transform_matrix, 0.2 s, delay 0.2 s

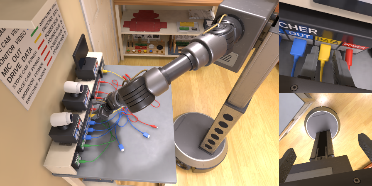R 294 -120 512, 0 0 -100, 0 -100 0, 110. L 493 624 35, 57 37 -73, 54 -84 -1, 25. Base. Camera -54 916 924, 39 -50 -78, -80 -60 -1
right matrix: 1.000 0.000 0.000 0.294 0.000 -1.000 0.002 -0.120 0.000 -0.002 -1.000 0.512; gripper: 0.110
left matrix: 0.615 0.541 0.573 0.493 0.391 -0.841 0.374 0.624 0.684 -0.006 -0.729 0.035; gripper: 0.025
base: 0.000 0.000 0.000

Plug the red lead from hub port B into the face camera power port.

right matrix: 1.000 0.000 0.000 0.293 0.000 -1.000 0.002 -0.119 0.000 -0.002 -1.000 0.512
left matrix: 0.648 0.464 0.604 0.468 0.335 -0.886 0.321 0.592 0.683 -0.006 -0.730 0.061
